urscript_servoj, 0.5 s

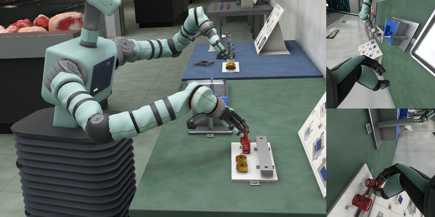R joints 65 53 -29 81 97 -63 -55, 711 -221 53, 67 -6 -74, 10 100 0, 17, tips 13 25 104, 20 56 105, 5 55 104. L joints 62 72 -10 115 105 -90 -7, 573 256 199, 58 20 -79, -34 94 0, 22, tips 13 -22 105, 20 -56 105, 6 -57 106. Torso joints 135. Base. Camera 891 -1467 558, -31 90 -31, 95 31 -6
servoj([1.1386, 0.9275, -0.5011, 1.4197, 1.6849, -1.1075, -0.9681]) # right
rq_move(200) # right
set_thumb([0.013, 0.025, 0.104]) # right
set_index([0.020, 0.056, 0.105]) # right
set_middle([0.005, 0.055, 0.104]) # right
servoj([1.0793, 1.2569, -0.1815, 2.0083, 1.8255, -1.5664, -0.1193]) # left
rq_move(185) # left
set_thumb([0.013, -0.022, 0.105]) # left
set_index([0.020, -0.056, 0.105]) # left
set_middle([0.006, -0.057, 0.106]) # left
set_torso([0.135])
set_base([0.000, 0.000, 0.0000])

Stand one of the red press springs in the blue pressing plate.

servoj([1.2274, 0.9582, -0.5385, 1.5728, 1.6866, -1.1904, -0.7615]) # right
rq_move(247) # right
set_thumb([0.014, 0.038, 0.099]) # right
set_index([0.019, 0.049, 0.103]) # right
set_middle([0.005, 0.049, 0.102]) # right
